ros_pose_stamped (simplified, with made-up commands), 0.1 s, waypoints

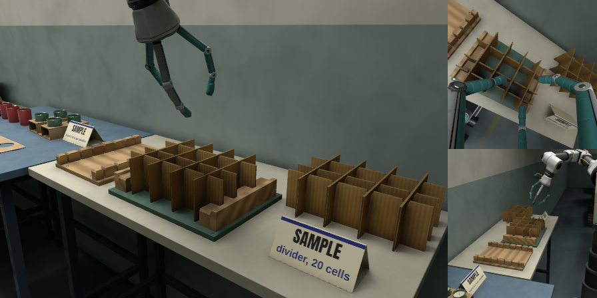R 461 -213 247, 46 -2 -89, 6 -100 6, 71, tips 0 -42 199, 36 21 199, -36 21 200. Camera -45 -765 380, 71 64 -30, 67 -74 1
pose: {position: {x: 0.4608, y: -0.2134, z: 0.2469}, orientation: {x: 0.971, y: 0.036, z: 0.237, w: 0.021}}
gripper: {position: 0.0715}
thumb: {thumb_x: 0.0000, thumb_y: -0.0424, thumb_z: 0.1994}
index: {index_x: 0.0365, index_y: 0.0211, index_z: 0.1995}
middle: {middle_x: -0.0365, middle_y: 0.0207, middle_z: 0.1996}

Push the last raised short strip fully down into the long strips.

pose: {position: {x: 0.4558, y: -0.2056, z: 0.2537}, orientation: {x: 0.966, y: 0.028, z: 0.258, w: -0.008}}
gripper: {position: 0.0723}
thumb: {thumb_x: 0.0000, thumb_y: -0.0423, thumb_z: 0.1995}
index: {index_x: 0.0369, index_y: 0.0215, index_z: 0.1994}
middle: {middle_x: -0.0368, middle_y: 0.0207, middle_z: 0.1997}
